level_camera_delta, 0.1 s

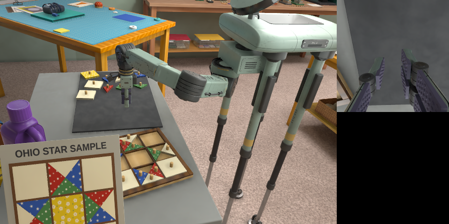R -150 651 1100, 0 100 -1, -16 1 99, 24. Base. Camera 750, 4 53 85, 100 -7 0

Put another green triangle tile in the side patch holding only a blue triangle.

R487501550501502500500 B500500500
